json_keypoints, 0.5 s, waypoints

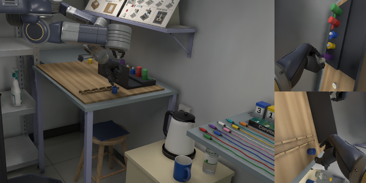R 473 -92 914, 27 -32 -91, 77 63 1, 26, tips 15 19 124, 15 75 125, 6 43 74, -10 40 66, -21 39 60. L 659 224 964, 23 36 -90, -84 54 0, 9, tips 15 -29 124, 15 -62 125, 6 -43 68, -10 -41 61, -21 -40 55. Base. Camera -171 -1325 1368, 51 79 -34, 85 -51 8
{"right": {"points": [440.5, -53.3, 1022.6, 455.5, -106.4, 913.6, 490.7, -77.5, 913.9], "thumb": [14.7, 18.7, 124.0], "index": [14.6, 75.1, 124.7], "middle": [6.4, 43.4, 73.9], "ring": [-9.8, 40.0, 65.8], "little": [-21.2, 38.8, 59.6]}, "left": {"points": [631.5, 181.2, 1073.0, 647.2, 231.8, 964.4, 671.2, 216.5, 964.5], "thumb": [15.2, -29.2, 124.1], "index": [15.3, -62.0, 125.3], "middle": [6.4, -43.5, 68.5], "ring": [-9.7, -40.8, 60.7], "little": [-21.4, -40.3, 54.8]}, "base": [0.0, 0.0, 0.000]}

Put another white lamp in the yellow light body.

{"right": {"points": [440.9, -53.6, 1022.0, 456.0, -106.6, 913.0, 490.8, -77.9, 913.2], "thumb": [14.8, 18.7, 124.0], "index": [14.5, 75.0, 124.7], "middle": [6.4, 43.4, 73.6], "ring": [-9.8, 40.0, 65.9], "little": [-21.0, 38.9, 59.1]}, "left": {"points": [663.1, 119.4, 1056.5, 682.0, 167.9, 948.0, 698.9, 157.2, 948.0], "thumb": [15.3, -33.4, 123.2], "index": [15.5, -58.1, 124.3], "middle": [6.3, -43.4, 68.3], "ring": [-9.8, -41.1, 60.7], "little": [-21.1, -40.3, 54.7]}}
